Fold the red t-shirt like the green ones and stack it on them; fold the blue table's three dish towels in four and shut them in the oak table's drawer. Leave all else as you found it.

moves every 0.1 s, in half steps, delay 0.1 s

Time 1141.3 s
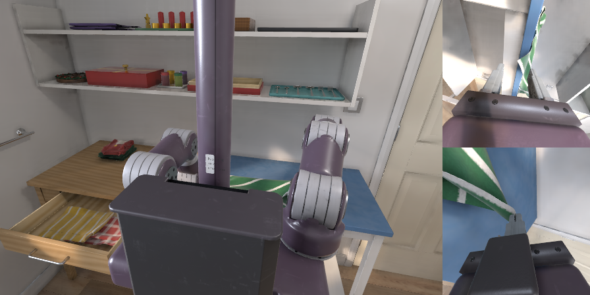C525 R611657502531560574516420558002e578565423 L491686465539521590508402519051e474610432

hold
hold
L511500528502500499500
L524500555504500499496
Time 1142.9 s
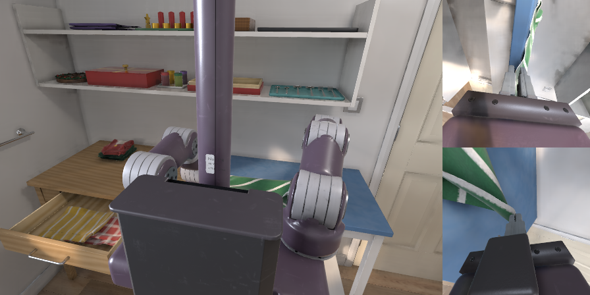C525 R611657502531560574516420558002e578565423 L497683480539517590507402516011e477606435

hold
L501500502
hold
hold
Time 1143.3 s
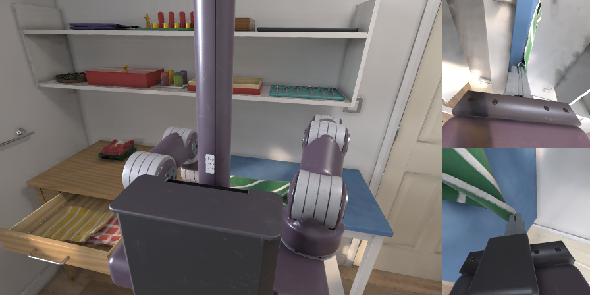C525 R611657502531560574516420558002e578565423 L497683481539517590507402516002e477606435

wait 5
R500482485 L497474497492498502500
R499464471497500499500 L494452495485496507500
R499456465495500497500 L494442495483496507500
R496458461495500497500e499474490 L494440495485496507500e513412521
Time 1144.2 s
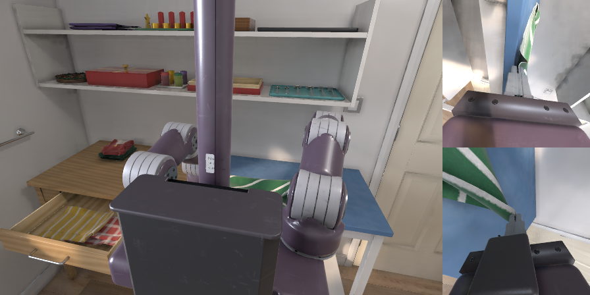C525 R611654500531560573516421559002e578560422 L497679480537523590509403522002e478598437

R492456463496500499500 L491438497485496505500
R489452459496500499500 L489438497485496505500
R488452456494500500500 L484436497485496505500
R488454454494498500500 L482434495485494505500
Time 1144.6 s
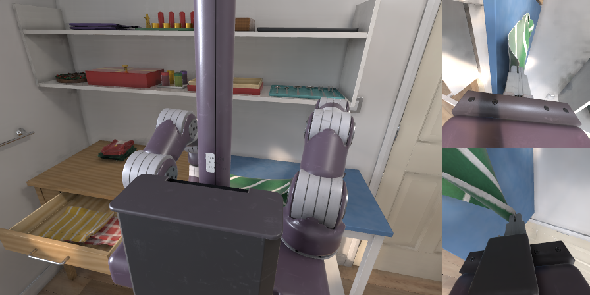C525 R610645492532562572515422561002e577549417 L495666479534535587512406533002e480579440

R487452452496498499500 L478434496485494505500
R487452452496500499500 L478432496485494505500
R486452450493500498500 L475432495485494507500
R486452448 L474432496485494507500
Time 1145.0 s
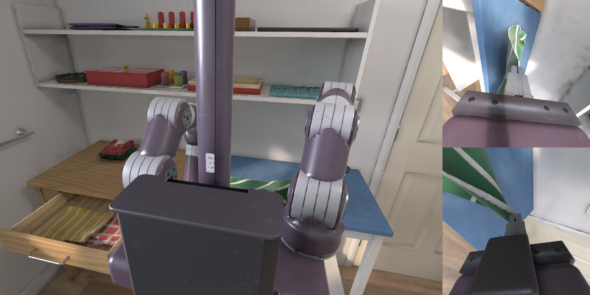C525 R608636483532564570514424563002e575536410 L491654479529545584514411543002e477558439

R485452446496500499500 L475432495485494507500
R483452447494500500500 L477430493485494507500
R484452448494500500500 L476432491487494506500
R481452447494500500500 L476432489489496506500
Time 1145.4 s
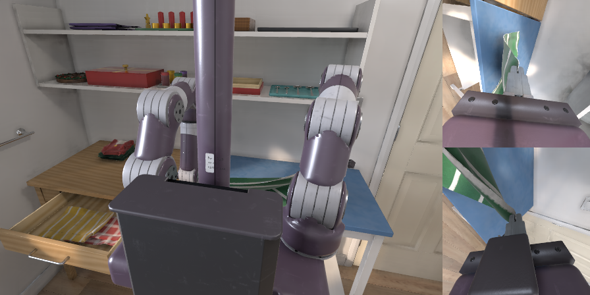C525 R605625471532566567513426566002e571525401 L486637477523556580516417554002e473537432

R479452448494498500500 L475432487491496505500
R477452446494498500500 L472432486491496505500
R475454447494500502500 L472432484490496507500
R472454446494500502500 L473432481490496507500
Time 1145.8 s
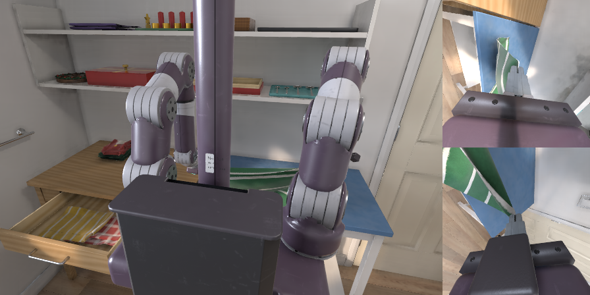C525 R601614460532569565512429569002e566515390 L481623474519562576517422560002e467520421

R470454444494498502500 L473432479490496507500
R470452444494498502500 L470432478492496507500
R468452445494498502500 L469430476491496505500
R466452446494498502500 L469430476489496506500
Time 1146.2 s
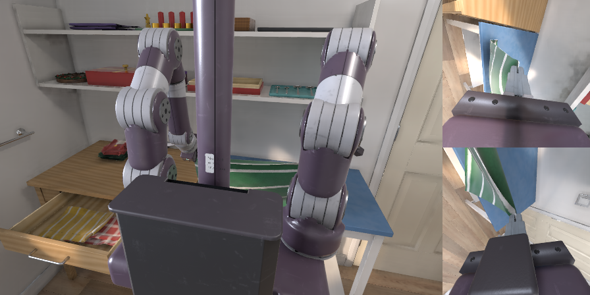C525 R595605448530572563513431572002e559506376 L475609470514568572519427566002e462506403

R465454442494498502500 L469430474490496507500
R466456446495498504500 L471436474490496507500
R479472467 L480460483
R494492487498500501500e499482498 Le497498484
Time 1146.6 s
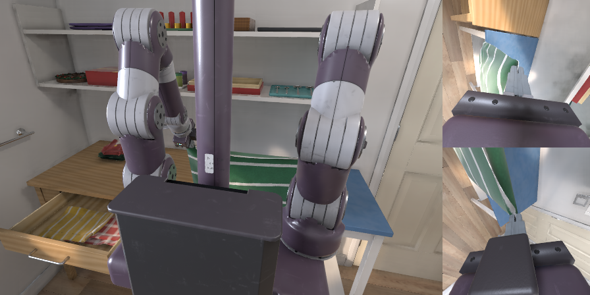C525 R588596438529573561513433574002e551501359 L470597465510573568520432570002e458499384

L497498503
hold
L498500501
hold
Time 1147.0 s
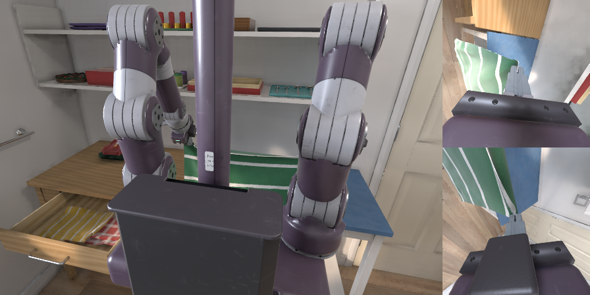C525 R587594436528574561513434574002e551499359 L469594464509574566520433572002e457499381

hold
hold
hold
hold
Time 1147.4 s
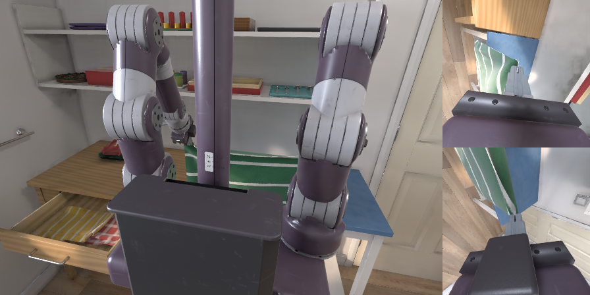C525 R587594435528574561513434574002e551499358 L469594464509574566520433572002e457499381

hold
hold
hold
hold
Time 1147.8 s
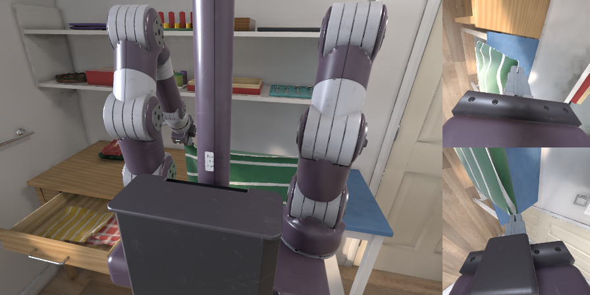C525 R587594436528574561513434574002e551499358 L469594464509574566520433572002e457499381

hold
hold
hold
hold
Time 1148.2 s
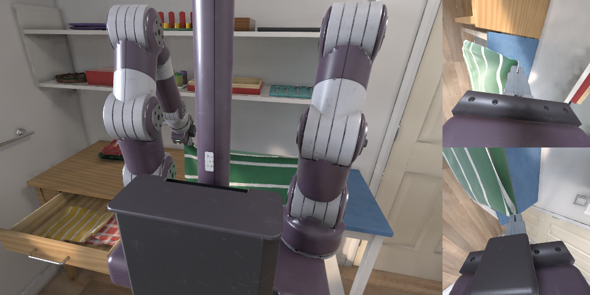C525 R587594435528574561513434574002e551499358 L469594464509574566520433572002e457499381

hold
hold
hold
hold
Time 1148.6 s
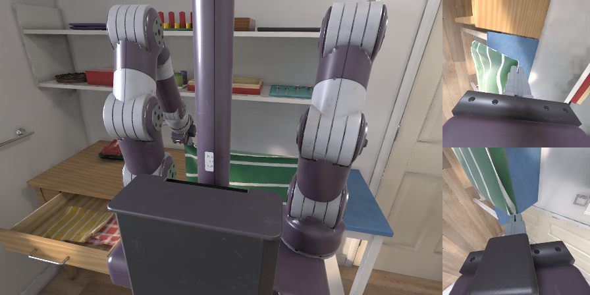C525 R587594435528574561513434574002e551499358 L469594464509574566520433572002e457499381

hold
hold
hold
hold
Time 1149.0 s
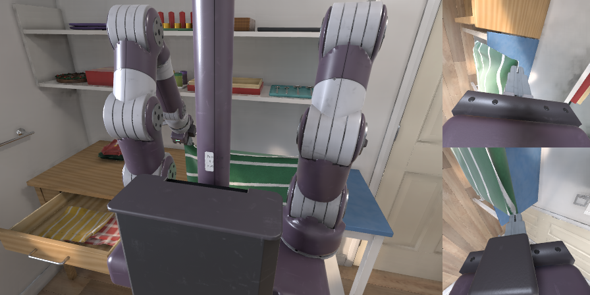C525 R587594435528574561513434574002e551499358 L469594464509574566520433572002e457499381

hold
hold
hold
hold
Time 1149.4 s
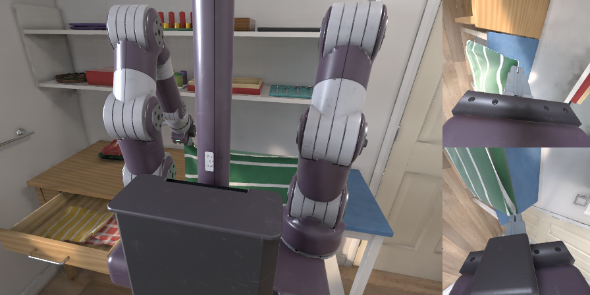C525 R587594435528574561513434574002e551499358 L469594464509574566520433572002e457499381

hold
hold
hold
hold
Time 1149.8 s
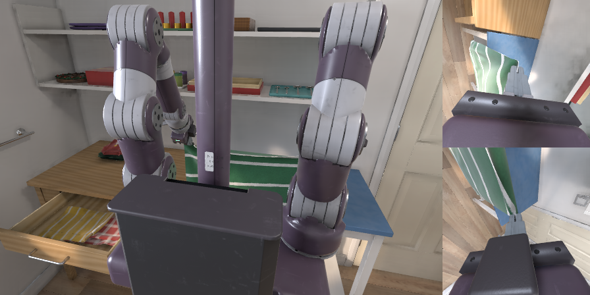C525 R587594435528574561513434574002e551499358 L469594464509574566520433572002e457499381

hold
hold
hold
hold
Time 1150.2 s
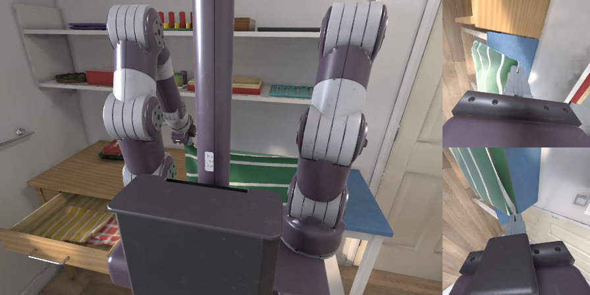C525 R587594435528574561513434574002e551499358 L469594464509574566520433572002e457499381

hold
hold
hold
hold
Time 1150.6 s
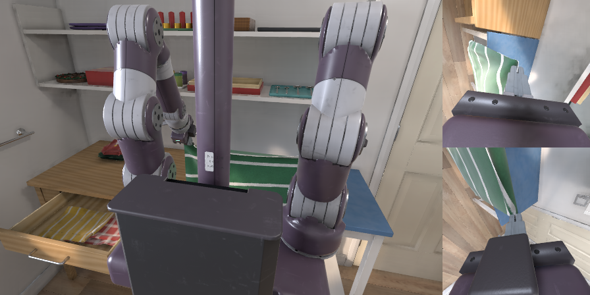C525 R587594435528574561513434574002e551499358 L469594464509574566520433572002e457499381

hold
hold
hold
hold
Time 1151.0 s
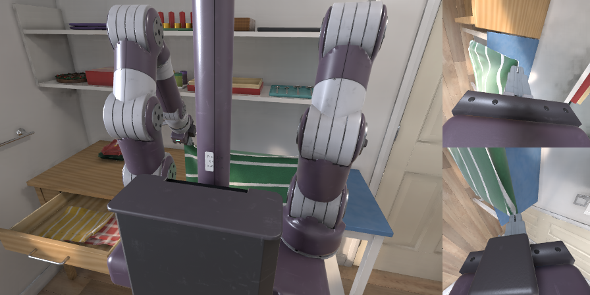C525 R587594435528574561513434574002e551499358 L469594464509574566520433572002e457499381

hold
hold
hold
hold
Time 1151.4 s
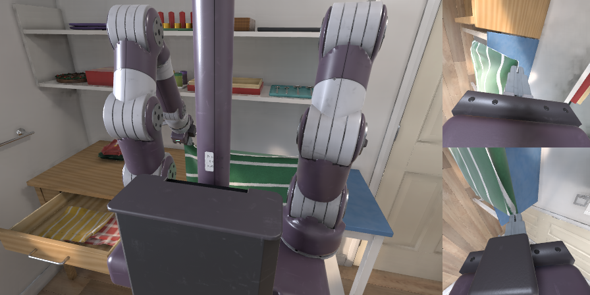C525 R587594435528574561513434574002e551499358 L469594464509574566520433572002e457499381

hold
hold
hold
hold
hold
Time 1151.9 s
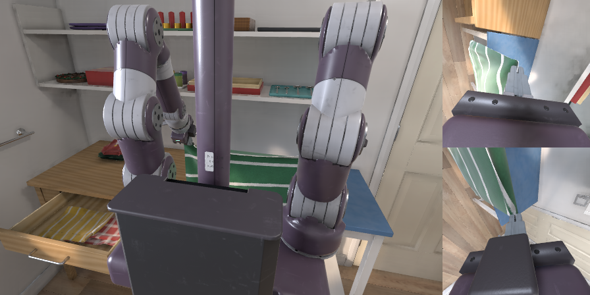C525 R587594435528574561513434574002e551499358 L469594464509574566520433572002e457499381

hold
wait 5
R503520503 L499520504
R504542507 L499542509
R506552513 L500554513
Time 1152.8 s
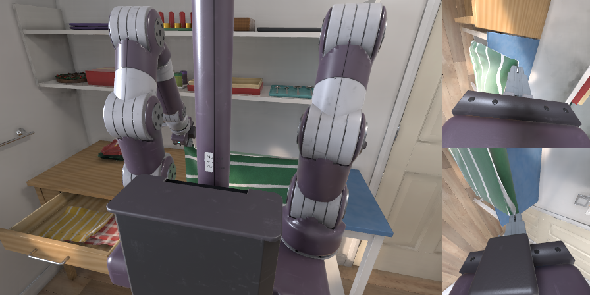C525 R587597436528574561513434574002e551499360 L469596464509574566520433572002e458499383

R506550513 L500554515
R506550511 L502552512
R504550507 L500550508
R504550507 L500550506
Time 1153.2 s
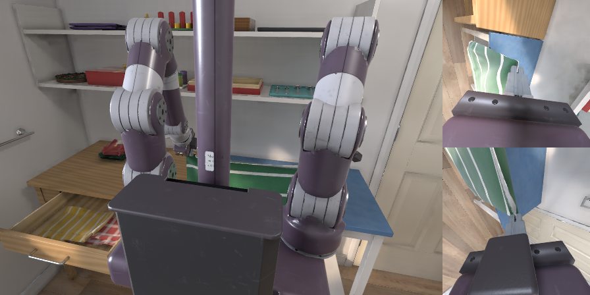C525 R588608439528575561513435575002e557503372 L469608468509574566520434572002e460503397

R504548507 L498548507
R502530506 L499530504
hold
hold
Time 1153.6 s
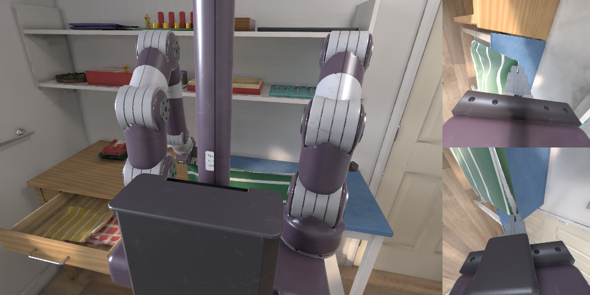C525 R588616441528574561513434574002e561508382 L469616469509574566520433572002e461509407

L497498497
R501498496500500500500
hold
hold
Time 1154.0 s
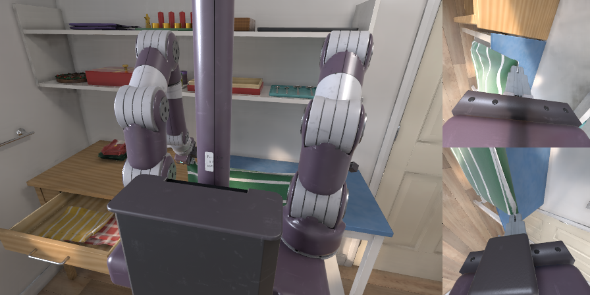C525 R588616440528574561513434574002e561508382 L469616469509574566520433572002e461509408

B507500500
B521500500
B536500499
B546500499
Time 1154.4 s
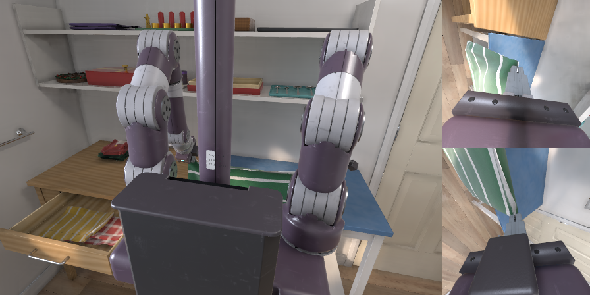C525 R589615444528574561513434574002e562508386 L470615473509574567520433571002e462509411

B552500499
B552500499
B546500499
B535500500
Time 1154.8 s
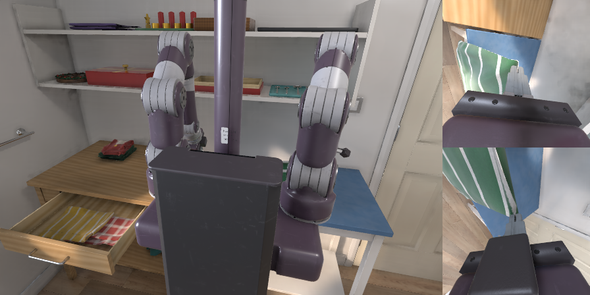C525 R595617468528575560513435575002e567508406 L476617497509575566520434572002e467509432

R498494488 B521500500
hold
hold
hold
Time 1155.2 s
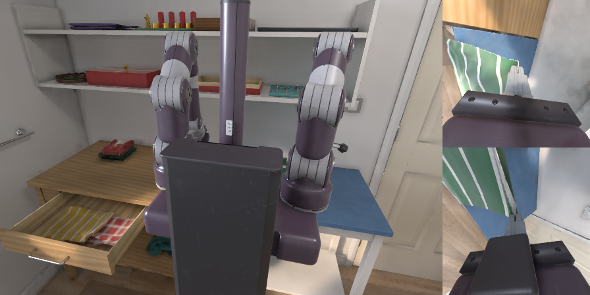C525 R597616474528574561513435574002e570508415 L478616504509574566520433572002e469508441

hold
hold
hold
hold
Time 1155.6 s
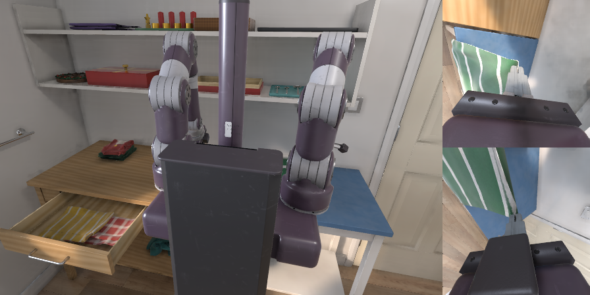C525 R597616474528574561513434574002e570508416 L478616503509574566520433572002e469509442

hold
hold
hold
L500500500500500500500
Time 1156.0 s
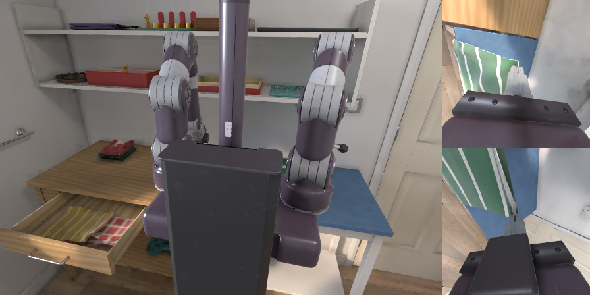C525 R597616474528574561513434574002e570508415 L478616503509574566520433572002e469509442

hold
R499498498
R499498498
hold
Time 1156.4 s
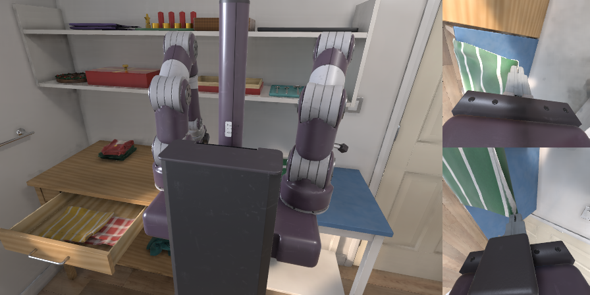C525 R597616474528574561513434574002e570508415 L478616503510574566520433572002e469509442

hold
hold
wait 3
R504512520502500499500 L502512518
R509526541503500501500 L506526540502500499500
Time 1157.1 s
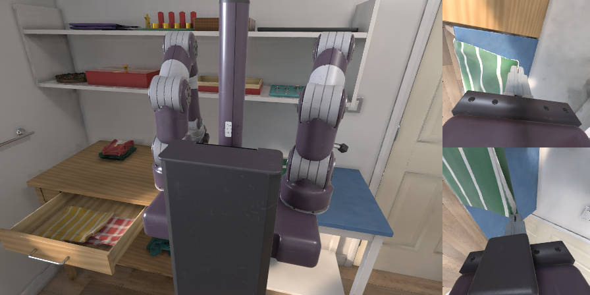C525 R597616474528574561513434574002e570508416 L478616504510574566520433572002e469509442

R513532555503498501500 L510534551504500499500
R514532556504498499500 L513532553
R513530553504500499500 L512530551
R512528551504500501500 L509530549504500499500
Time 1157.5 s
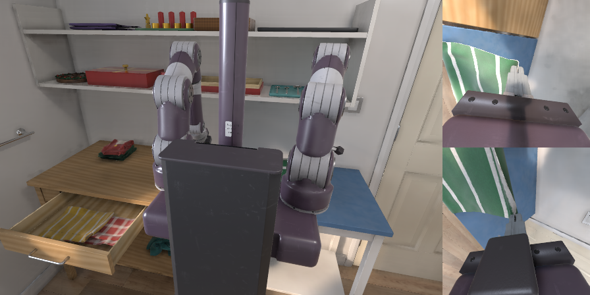C525 R599624486527573562513433573002e574515426 L481624515510573567520432571002e471515452

R512528551504498501500 L509530549
R513528553504498499500 L510530551504500499500
R513528555504500499500 L511528553504498499500
R513528555504500499500 L511528555504498499500
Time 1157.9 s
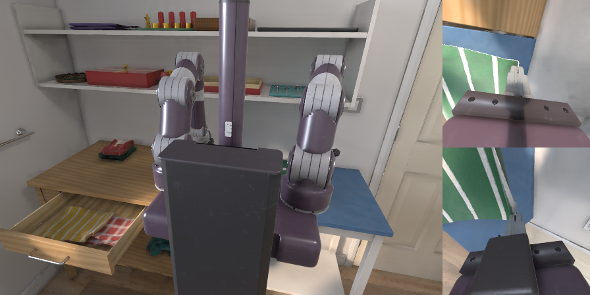C525 R602630496526572564513431572002e577523435 L483630525511572569520431569002e473524462

R516528556 L513530555504500499500
R516526556504500499500 L513528555
R514526556504500501500 L511528555
R514526556 L511528555502500499500
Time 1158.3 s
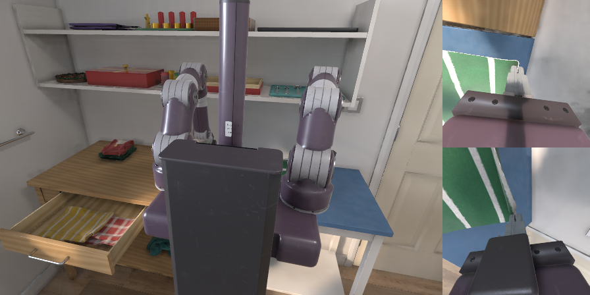C525 R605637510526570566513430570002e579532443 L486637539512571570519429568002e475533470

R516526558502498499500 L514528556504500499500
R516526558504498499500 L514526558
R514526558 L513526559
R514526558 L513526559504500499500
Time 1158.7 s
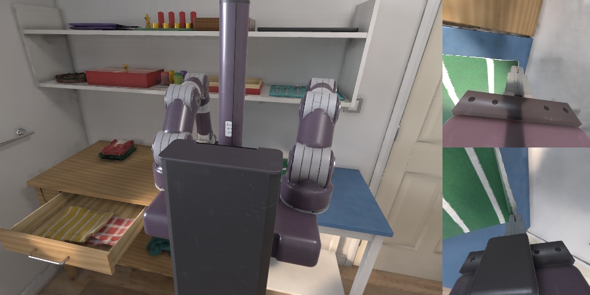C525 R608644523525570567513429569002e581542450 L489644552512570571519429567002e476542477

R515524560504500499500 L513526559
R514522556504500501500 L511524555
R509514535 L507514534
L503502510
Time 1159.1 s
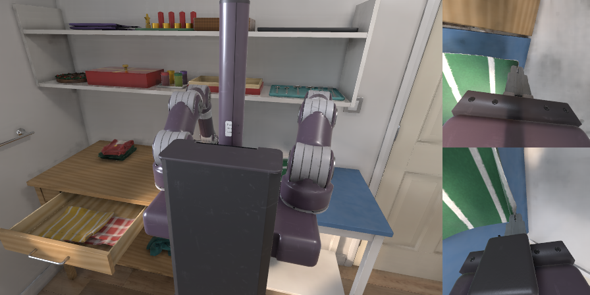C525 R611650536525569568513428568002e582553456 L492650565513569571518428567002e477554482

L499496498
L497496497502498499500
hold
hold
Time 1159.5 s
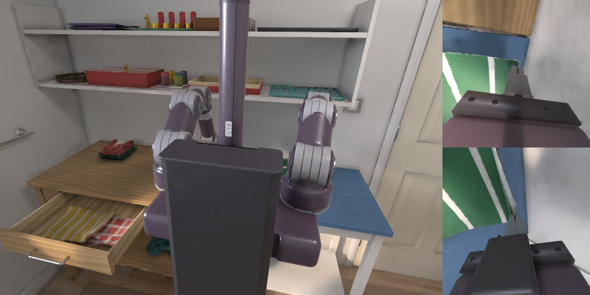C525 R611650536525568569513427568002e582554457 L492650565513568572518427566002e478555483

hold
hold
R498498486502496499500 L496500482502504499500
R496502474502494499500 L493504466502508499500
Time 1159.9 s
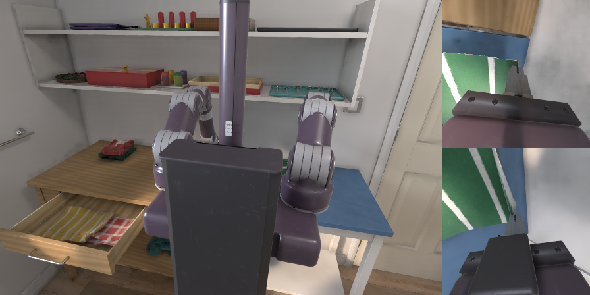C525 R611650537525568569513427568002e582554457 L492650565513568572518427566002e478555483

R495506466502492499500 L491504459502508499500
R495508466502492499500 L490506455500508500500
R493510466500492500500 L490510455502508499500
R492512463500492500500 L487512454502508499500
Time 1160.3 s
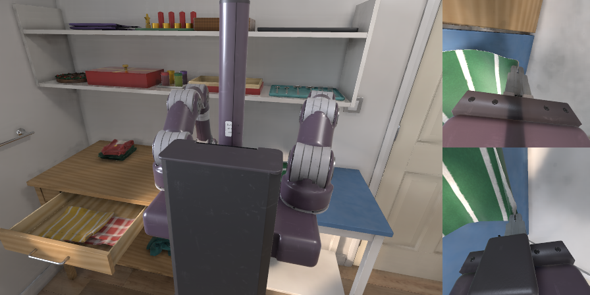C525 R610651531521567571509426567002e584553455 L491651557517568572521426564002e476553481

R492510461502490499500 L486514450502508499500
R490514457504490501500 L487512445501510497500
R490516455504488501500 L486514442501512497500
R487518452503488501500 L485516440504512499500
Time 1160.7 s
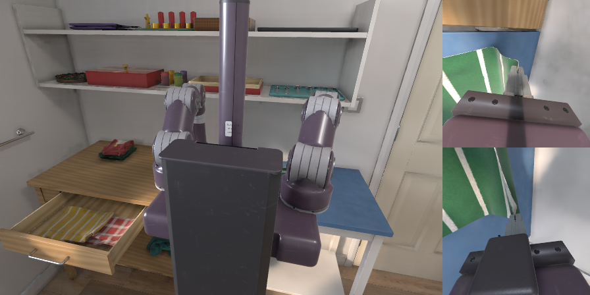C525 R608655521515566574504425566002e587552452 L488654545523566571525425561002e473552480

R487518454503488501500 L485520440504512499500
R489518457504488501500 L486518444503512497500
R492520461504488501500 L486518450503510497500
R493518464504490501500 L489518453501510497500
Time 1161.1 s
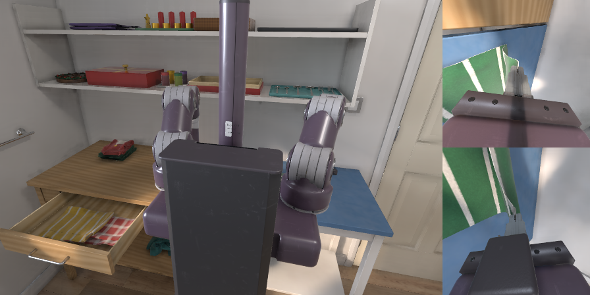C525 R606658513509565576500424565002e591554449 L486658534530564571529424558002e468554479

R491520465503490501500 L490520455501510497500
R492520467503490501500 L489520457503510497500
R492520469503488501500 L489520459503510497500
R493520471504490501500 L489520459503510497500
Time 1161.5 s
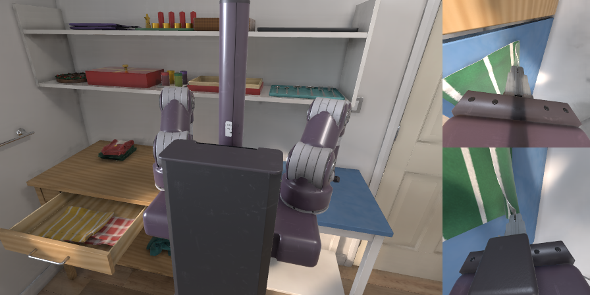C525 R604663505501563578495422563002e595558447 L483663524537562569532422554002e462558479

R493522471504490501500 L490522461503510497500
R493522471504490501500 L490522463504510499500
R493522473503490503500 L491522465504508499500
R494520475503492503500 L492520467501508497500
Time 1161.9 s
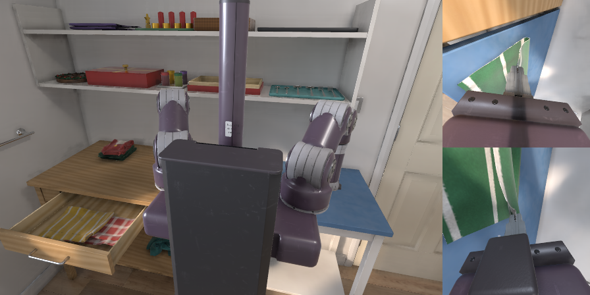C525 R602668499495560580491420560002e600563445 L481668516542560568534420550002e456564479

R494520475503492501500 L493522466501508497500
R494520475503492501500 L493520471501508497500
R494522475503492501500 L493522471501508497500
R495522477503492501500 L493522471501508497500
